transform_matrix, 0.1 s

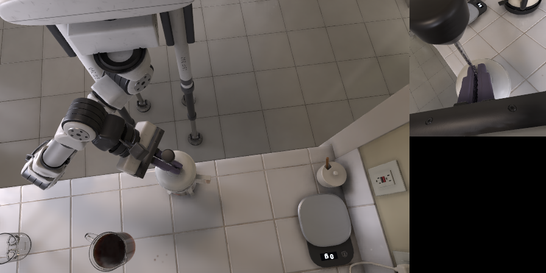R 549 105 271, 37 66 -65, 87 -49 0, 3. Camera 685 155 924, -29 4 -96, 13 99 0
matrix: 0.316 0.874 0.370 0.549 0.571 -0.486 0.662 0.105 0.758 0.002 -0.652 0.271; gripper: 0.003

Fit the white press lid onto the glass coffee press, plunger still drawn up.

matrix: 0.316 0.874 0.370 0.549 0.570 -0.487 0.662 0.105 0.758 0.002 -0.652 0.266; gripper: 0.000
